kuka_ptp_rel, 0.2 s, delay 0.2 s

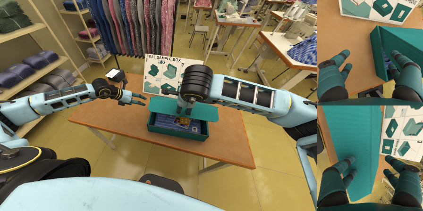R joints 85 23 -78 118 -120 100 -94, 450 -12 286, 50 2 -87, 86 5 50, 64, tips 19 -40 131, 19 40 131, -19 41 131, -19 -40 131. L joints 47 78 -62 119 -105 44 -51, 493 249 163, 47 -38 -80, -12 -92 37, 89, tips 18 53 131, 19 -53 131, -19 -53 131, -19 53 131. Torso joints 751. Base. Head 14 52. Camera 126 21 644, 60 15 -79, 25 -97 0

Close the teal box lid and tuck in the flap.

R: PTP_REL {A1 -0.34, A2 0.11, A3 -0.44, A4 0.57, A5 -0.45, A6 -0.09, A7 0.53}
R: GRIP(65.6)
L: PTP_REL {A1 4.59, A2 -9.96, A3 -1.20, A4 -10.96, A5 -5.03, A6 6.10, A7 -1.00}
L: GRIP(89.5)
